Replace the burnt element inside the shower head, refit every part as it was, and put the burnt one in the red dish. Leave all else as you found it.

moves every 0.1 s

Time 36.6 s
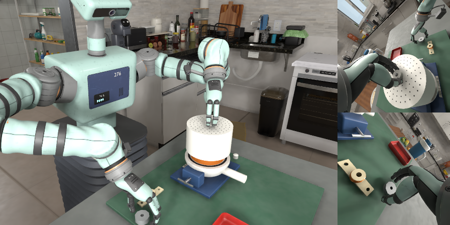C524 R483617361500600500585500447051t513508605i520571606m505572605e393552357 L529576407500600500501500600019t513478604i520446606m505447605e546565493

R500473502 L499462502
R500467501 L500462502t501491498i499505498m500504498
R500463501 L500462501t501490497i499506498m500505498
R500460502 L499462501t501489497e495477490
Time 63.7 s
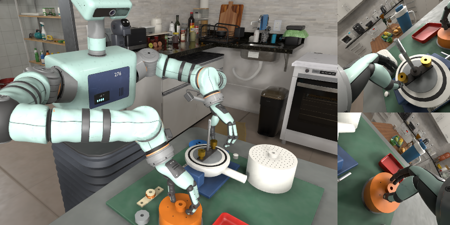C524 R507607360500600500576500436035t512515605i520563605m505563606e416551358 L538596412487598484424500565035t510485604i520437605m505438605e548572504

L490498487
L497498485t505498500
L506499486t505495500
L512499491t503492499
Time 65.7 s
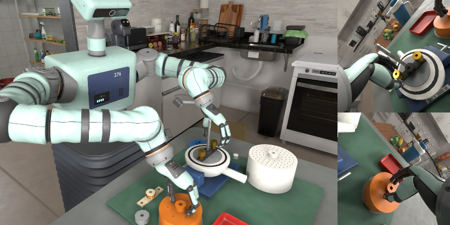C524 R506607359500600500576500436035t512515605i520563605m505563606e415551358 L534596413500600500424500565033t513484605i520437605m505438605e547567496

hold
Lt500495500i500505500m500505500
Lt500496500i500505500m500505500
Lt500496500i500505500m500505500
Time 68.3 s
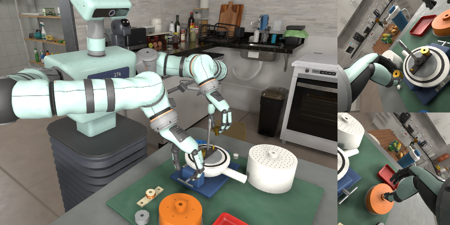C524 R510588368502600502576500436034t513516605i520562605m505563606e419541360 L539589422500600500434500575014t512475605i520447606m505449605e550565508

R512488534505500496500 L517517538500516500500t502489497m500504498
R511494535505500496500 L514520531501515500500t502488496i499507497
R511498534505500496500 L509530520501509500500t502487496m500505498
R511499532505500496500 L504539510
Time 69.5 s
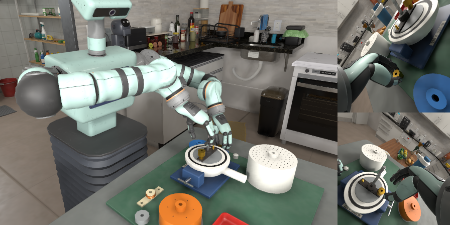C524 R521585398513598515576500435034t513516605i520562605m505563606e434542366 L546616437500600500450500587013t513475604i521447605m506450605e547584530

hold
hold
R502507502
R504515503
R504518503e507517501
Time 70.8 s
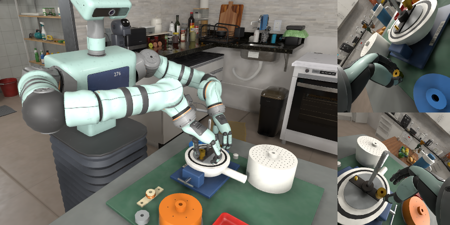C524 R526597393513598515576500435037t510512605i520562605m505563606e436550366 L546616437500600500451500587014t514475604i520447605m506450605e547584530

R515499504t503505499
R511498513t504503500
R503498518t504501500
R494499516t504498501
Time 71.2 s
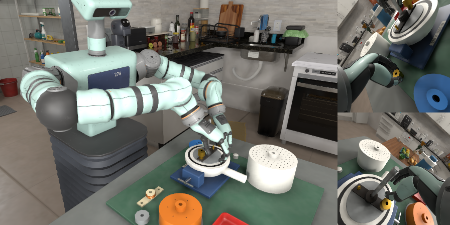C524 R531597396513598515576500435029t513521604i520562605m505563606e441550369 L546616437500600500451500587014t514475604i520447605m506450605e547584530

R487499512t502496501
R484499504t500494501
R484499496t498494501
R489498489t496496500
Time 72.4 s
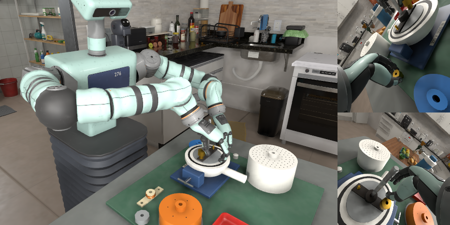C524 R531597396513598515576500435027t510523603i520562605m505563606e441549369 L546616437500600500451500587013t513475604i520447605m505450605e547584530

R487499512t504494501
R484499504t501491501
R484499496t498490501
R488499490t496492501
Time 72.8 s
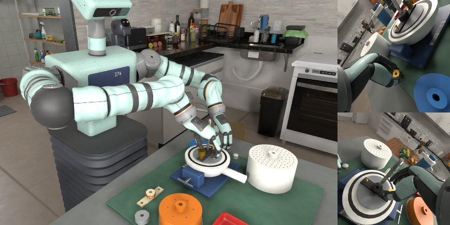C524 R526597399514598515576500435034t518516604i520562605m505563606e438549367 L546616437500600500451500587013t513475604i520447605m505450605e547584530

R494499485t494496501
R501499485t494501500
R508499487t495504500e502508500
R514499495t498507499e508507504
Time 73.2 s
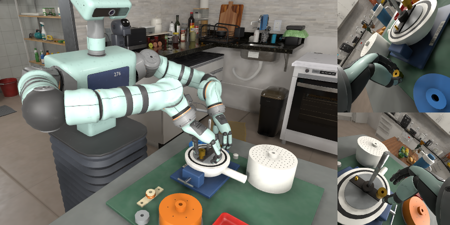C524 R526597393513598515576500435041t510509605i520562605m505563606e436550366 L546616437500600500451500587013t513475604i520447605m505450605e547585530

R515499503t501508499
R510498512t503506500
R503498518t505503500
R495499517t505499501
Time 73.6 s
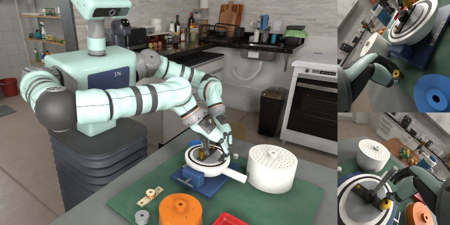C524 R531596396513598515576500435027t510523603i520562605m505563606e441550369 L546616437500600500451500587013t513475604i520447605m505450605e547584530

R487500513t505494501
R483500505t502491501
R484500497t498490501
R489499496t496492501
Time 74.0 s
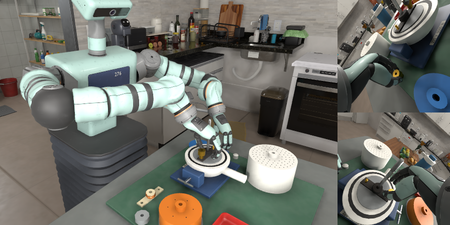C524 R526597399514598515576500435034t518516604i520562605m505563606e438549367 L546616437500600500451500587013t513474604i520447605m505450605e547584530

Rt494496500
Rt495499500
Rt497501500
R499499499t498502500
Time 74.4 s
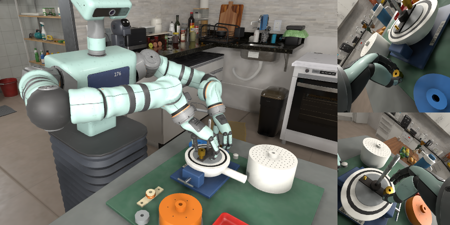C524 R525597398513598515576500435038t512512605i520562605m505563606e437549367 L546616437500600500451500587013t513475604i520447605m505450605e547584530

R497498494t499503500
R497497489t499504500
R502498486
R508498487t500506499
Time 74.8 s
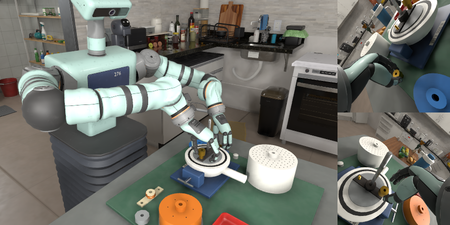C524 R525596394513598515576500435038t510512605i520562605m505563606e436549366 L546616437500600500451500587013t513475604i520447605m505450605e547584530

R513499496t502506499
R515499505
R510498512t503501500 Lt500488496i499507498m500504498
R503498517
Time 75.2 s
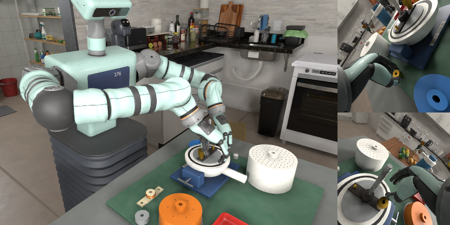C524 R531596394513598515576500435030t510520603i520562605m505563606e440549368 L546616437500600500451500587013t513475604i520447605m505450605e547584530

R494499516t503496501
R487499512t502494501
R484499505t500492501
R483499496t497492501
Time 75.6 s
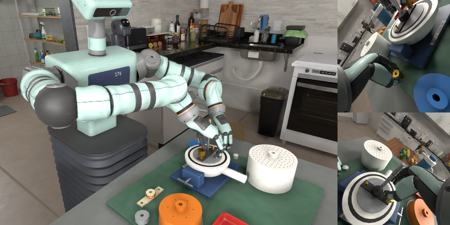C524 R528596399513598515576500435031t517518604i520562605m505563606e440548368 L546616437500600500451500587013t512474604i520447605m505450605e547584530

R487500490t496494501
R493499486t495498500
R501499485t495502500
R508499488
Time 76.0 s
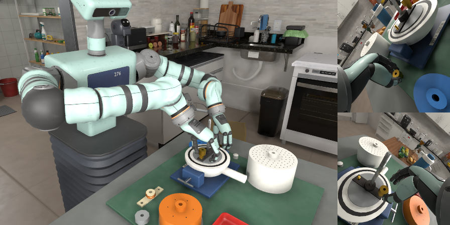C524 R525596394513598515576500435038t512511605i520562605m505563606e436549366 L546616437500600500451500587013t512474604i520447605m505450605e547584530

R513499497t499504500
R515499504e513507507
R510499512t502503500
R502499517t503501500 Lt503489497
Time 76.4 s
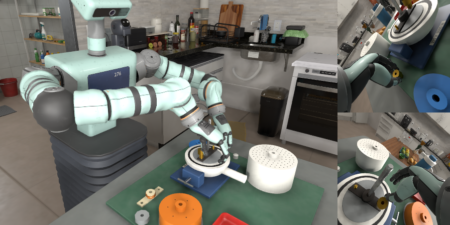C524 R531596395513598516576500435033t510517605i520562605m505563606e440550368 L546616437500600500451500587013t512474604i520447605m505450605e547584530

R494498515t503499500
R487499512t503496500
R484499504t501496500
R485499497t500498500
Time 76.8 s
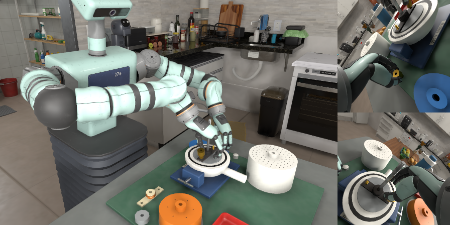C524 R527596399513598515576499435033t514517604i520562605m505563606e439549368 L546616437500600500451500587013t513475604i520447605m505450605e547584530

R489499498496500504500t499499500
R493499502492500507500
R496498506490500509500t499500500
R497498507490500508500
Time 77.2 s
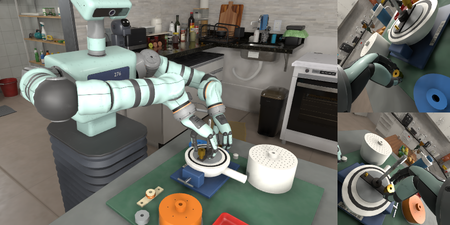C524 R524597400505600505576500435034t513516604i520562605m505563606e442544370 L546616437500600500451500587013t513475604i520447605m505450605e547584530

R497498504494500505500
hold
hold
hold
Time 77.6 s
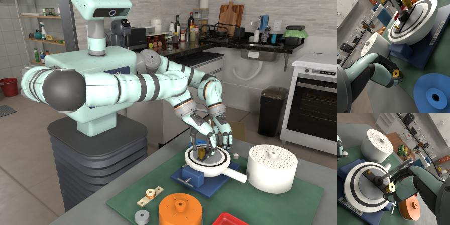C524 R523596400500600500576500435034t513516605i520562605m505563606e444541373 L546616437500600500451500587013t513475604i520447605m505450605e547584530

Rt500503500i500497500m500497500
Rt500505500i500495500m500494500
Rt500505500i500495500
Rt500505500i500495500m500494500
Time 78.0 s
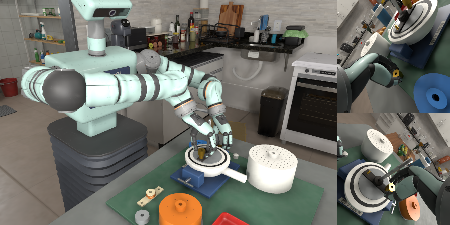C524 R523596400500600500576500435026t513520605i520558605m505558606e444541373 L546616437500600500451500587013t513475604i520447605m505450605e547584530

Rt500504500i500495500m500494500
Rt500504500i500495500m500494500
Rt500504500i500495500m500494500
Rt499500500i500495500m500499500
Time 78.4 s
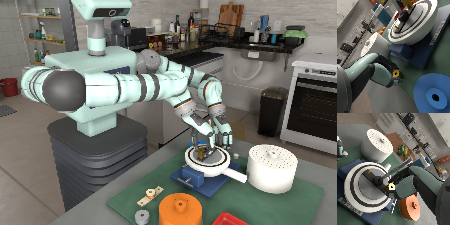C524 R523596400500600500576500435016t513523605i520552606m505552606e444541372 L546616437500600500451500587013t513475604i520447605m505450605e547584530

Ri500494500m500500499
Rt500505499i500498499m500496498
Rt501510498i499498499m500494498
Rt501511497i499498498m500493498
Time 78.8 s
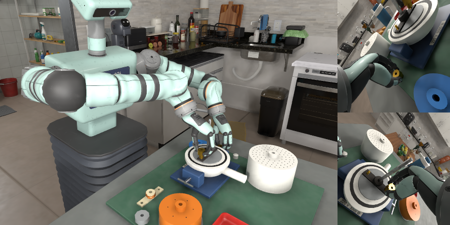C524 R523596400500600500576500435015t513523605i520550606m506552606e444541373 L546616437500600500451500587013t513475604i520447605m505450605e547584530

Ri499496498
R499497500
R499496500
Ri499496499
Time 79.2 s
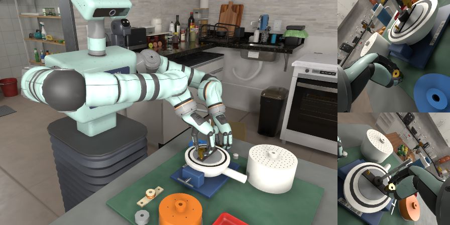C524 R523596400500600500576500435014t513524604i520550605m506552606e444541373 L546616437500600500451500587013t513475604i520447605m505450605e547584530

hold
Rt501511497
Rm499493497
hold
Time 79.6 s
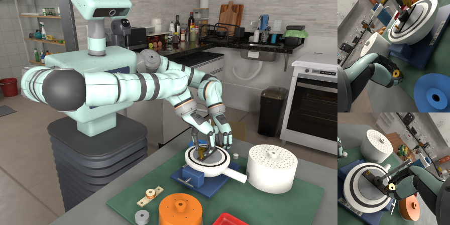C524 R523596400500600500576500435014t513524604i520550605m506552606e444541373 L546616437500600500451500587013t513475604i520447605m505450605e547584530

hold
R498498500
hold
hold
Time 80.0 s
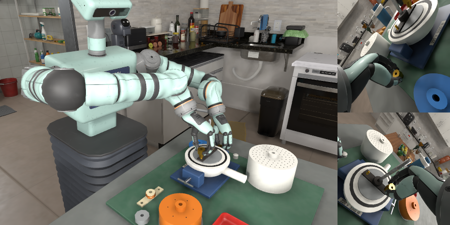C524 R523596400500600500576500435014t513524604i520550605m505552606e444541372 L546616437500600500451500587013t513475604i520447605m505450605e547584530

R498492500
R498485500
R499481500
R497480500500499500500 Lt500488497
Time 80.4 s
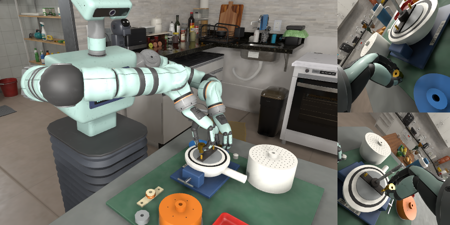C524 R523591400500600500576500435014t513524604i520550605m505552606e443538373 L546616437500600500451500587013t513475604i520447605m505450605e547584530

R486485500500496500500
R474494500500492500500
R463503500500489500500
R455510500500486500500t501513496i499495498m500492497e463511478
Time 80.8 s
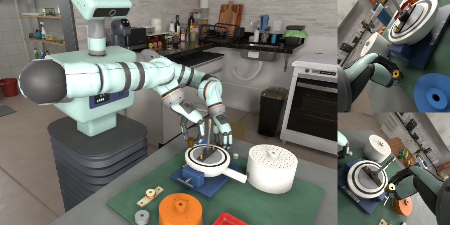C524 R513588400501600500583499444014t513524604i520550605m505552606e434536368 L546616437500600500451500587013t512474604i520447605m505450605e547584530

R452512500500485500500
R453513500501485501500
R459518501500487501500m499492497
R469524501500490501500
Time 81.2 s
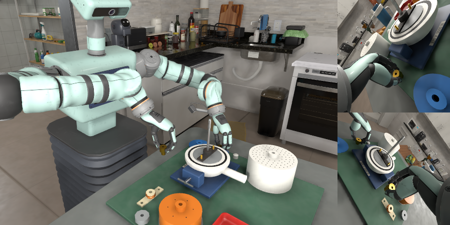C524 R493595400501600500593499464014t513525604i520550605m506552606e416541360 L546616437500600500451500587013t512474604i520447605m505450605e546584530

R482531501501494501500 Lt502488497
R493536501
R498531501
R499524501
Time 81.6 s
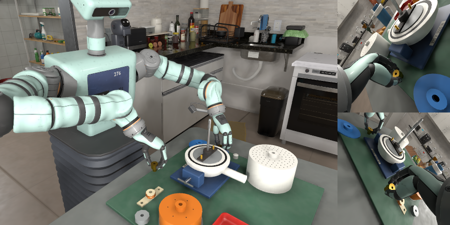C524 R489610401500600501595500469013t514525604i520550605m505551606e413550358 L546616437500600500451500587013t512474604i520447605m505450605e546584530

R499517500
R499512501
R499505501
hold
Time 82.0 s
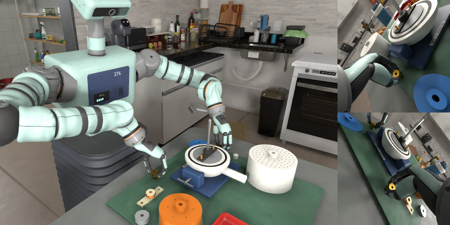C524 R489616401500600501595500469013t514525604i520550605m505551606e414553358 L546616437500600500451500587013t512474604i520447605m505450605e546584530

hold
R499500500t500509498i500496499m500494498
R499500500500501500500t500503499i500499499m500498499
R499499500t500499500i500501500m500501500 Lt503488497i499508498
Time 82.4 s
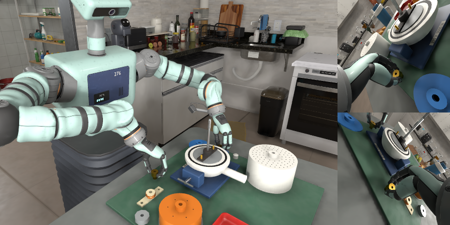C524 R489616401500600501595500468014t514524604i520550605m505551606e414553358 L546616437500600500451500587013t512474604i520447605m505450605e546584530

R499498500500499500500t500499500i500502500
Rt500499500i500502500m500502500
R499495500t500498500i500503500m500502500
R499485501t500494500i500506501m500507500
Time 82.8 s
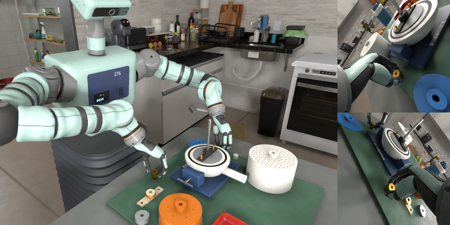C524 R489615400500600501595500469019t514522604i520553605m505554606e413553358 L546616437500600500451500587013t513474605i521447606m505450605e546584530

R501473501t500489500i500512500m500512499
R505462501t499485500i500516500m500516499
R510457501t499489500i500513500
R516461501501502499500i500508500m500507500
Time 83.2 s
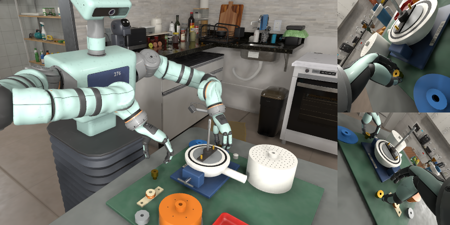C524 R491600401500600501595500469048t513508605i520569605m506570605e413544359 L546616437500600500451500587013t513474605i521447606m505450605e546584530

R520470501504504497500t500498500
R520480500508507496500
R519487499510509494500
R520491499511510493500
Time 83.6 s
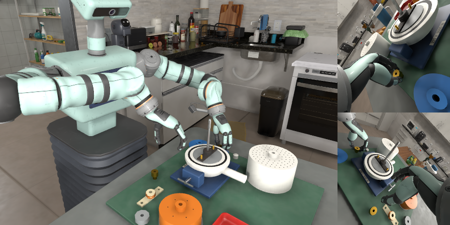C524 R501591401506599511591498459053t513506605i520572605m506572605e417542360 L546616437500600500451500587013t513474605i521447606m505450605e546584530

R522494500511510493500
R526497501511510493500
R529499500512510493500
R530500500511510493500
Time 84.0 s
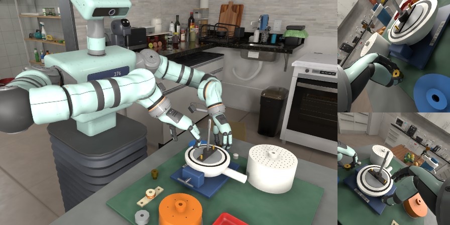C524 R513589401519595526584498445053t513506605i520572605m506572605e423548360 L546616437500600500451500587013t513474605i521447606m505450605e546584530

R528500500510509494500
R522500501508507495500
R515500500506506496500
R507499500503503497500
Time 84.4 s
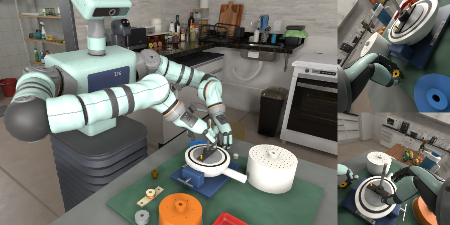C524 R524589401529589535577501436053t513506605i520572605m506572605e429553362 L546616437500600500451500587013t513474605i521447606m505450605e546584530

hold
hold
R502507505t500503500i500497500m500497500
R505515509t500505500i500495500m500495500
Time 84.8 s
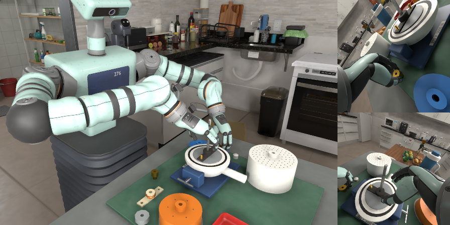C524 R525591402530588536576500435052t513507605i520571605m506571605e430555363 L546616437500600500451500587013t513474605i521447606m505450605e546584530

R506518509t500505500i500495500m500495500
R506518508t500505500i500495500m500495500
R504514507t500504500i500495500m500495500
R502509505t500504500i500495500m500495500
